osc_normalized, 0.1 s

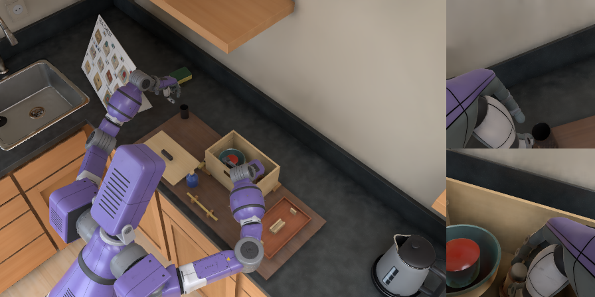R 663 -24 74, 3 34 -94, 100 -8 0, 21, tips 15 28 124, 24 64 125, 6 64 126, -10 43 56. L 684 432 146, 17 -18 -97, -97 -18 -14, 9, tips 15 -29 124, 15 -63 125, 6 -44 75, -10 -40 66. Base. Camera -142 -720 1596, 43 44 -79, 72 -69 1

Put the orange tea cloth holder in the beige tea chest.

[0.000, 0.000, 0.000, 0.000, 0.000, 0.000, 0.88, -0.004, -0.011, 0.003, 0.000, 0.000, 0.000, 0.005, 0.008, 0.006, 0.000, 0.000, 0.000, 0.000, 0.000, 0.000, 0.000, 0.000, 0.000, 0.81, 0.000, 0.000, 0.000, 0.000, 0.000, 0.000, 0.000, 0.000, 0.000, 0.000, 0.000, 0.000, 0.000, 0.000, 0.000]
